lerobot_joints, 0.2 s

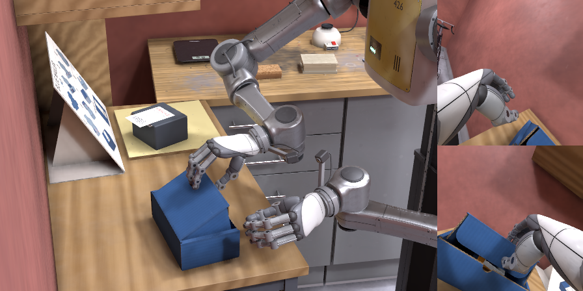R joints 54 21 -93 107 -21 -93 103, 580 71 111, 58 5 -81, 81 8 58, 33, tips 15 26 134, 25 76 135, 7 76 136, -12 74 132. L joints -9 31 -36 117 -62 -59 160, 531 257 125, 91 -31 -26, -36 -92 -14, 27, tips 15 -29 134, 25 -73 135, 7 -73 135, -11 -73 131. Torso joints 862. Base. Camera 896 1332 911, -23 -85 -47, -96 27 -1
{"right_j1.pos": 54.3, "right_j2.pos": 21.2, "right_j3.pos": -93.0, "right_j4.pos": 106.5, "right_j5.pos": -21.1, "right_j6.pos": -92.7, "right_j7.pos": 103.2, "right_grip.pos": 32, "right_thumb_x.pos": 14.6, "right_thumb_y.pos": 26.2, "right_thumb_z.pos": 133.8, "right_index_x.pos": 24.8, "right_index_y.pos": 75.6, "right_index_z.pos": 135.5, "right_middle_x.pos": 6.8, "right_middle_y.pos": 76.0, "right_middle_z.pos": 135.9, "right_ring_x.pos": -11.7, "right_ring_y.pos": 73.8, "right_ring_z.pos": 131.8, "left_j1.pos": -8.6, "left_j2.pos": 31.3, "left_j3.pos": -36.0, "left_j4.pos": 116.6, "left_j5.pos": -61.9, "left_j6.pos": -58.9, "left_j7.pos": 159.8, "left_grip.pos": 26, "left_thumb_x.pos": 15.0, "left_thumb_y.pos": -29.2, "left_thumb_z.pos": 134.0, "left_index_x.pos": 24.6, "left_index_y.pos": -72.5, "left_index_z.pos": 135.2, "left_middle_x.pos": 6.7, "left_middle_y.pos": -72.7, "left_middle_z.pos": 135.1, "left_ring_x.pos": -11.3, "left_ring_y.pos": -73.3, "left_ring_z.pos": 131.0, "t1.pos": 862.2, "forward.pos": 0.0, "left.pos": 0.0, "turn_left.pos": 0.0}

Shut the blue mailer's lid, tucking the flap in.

{"right_j1.pos": 52.7, "right_j2.pos": 20.5, "right_j3.pos": -95.3, "right_j4.pos": 104.5, "right_j5.pos": -26.7, "right_j6.pos": -93.3, "right_j7.pos": 105.4, "right_grip.pos": 20, "right_thumb_x.pos": 14.1, "right_thumb_y.pos": 27.7, "right_thumb_z.pos": 133.8, "right_index_x.pos": 24.4, "right_index_y.pos": 73.9, "right_index_z.pos": 135.0, "right_middle_x.pos": 6.8, "right_middle_y.pos": 73.7, "right_middle_z.pos": 134.7, "right_ring_x.pos": -11.7, "right_ring_y.pos": 72.3, "right_ring_z.pos": 131.6, "left_j1.pos": -8.6, "left_j2.pos": 31.2, "left_j3.pos": -36.0, "left_j4.pos": 116.6, "left_j5.pos": -62.2, "left_j6.pos": -59.0, "left_j7.pos": 159.9, "left_grip.pos": 26, "left_thumb_x.pos": 15.2, "left_thumb_y.pos": -29.7, "left_thumb_z.pos": 133.8, "left_index_x.pos": 24.6, "left_index_y.pos": -72.4, "left_index_z.pos": 135.2, "left_middle_x.pos": 6.6, "left_middle_y.pos": -72.7, "left_middle_z.pos": 135.0, "left_ring_x.pos": -11.3, "left_ring_y.pos": -73.4, "left_ring_z.pos": 131.0, "t1.pos": 862.1, "forward.pos": 0.1, "left.pos": 0.0, "turn_left.pos": 0.0}
